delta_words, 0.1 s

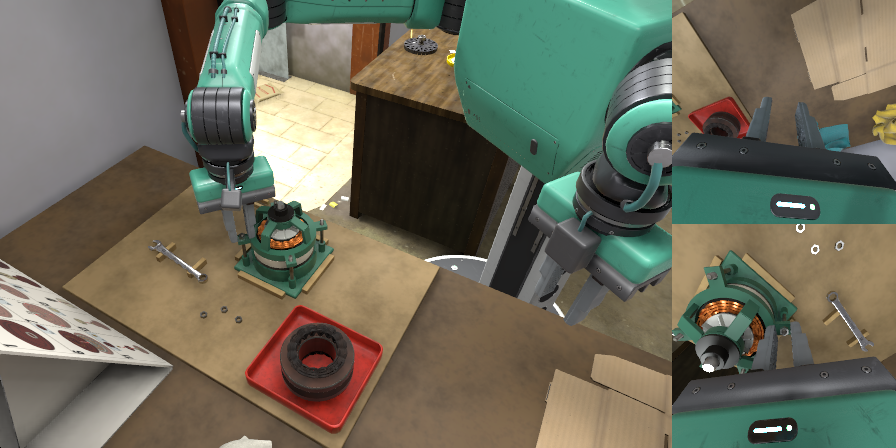R -139 529 529, 0 100 0, -93 0 -37, 17. L 240 384 294, 1 100 0, 46 0 -89, 30. Base. Camera 1446, 1 69 72, 100 -2 0

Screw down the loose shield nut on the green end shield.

R right 0 ccw 26 L right 0 B500500500
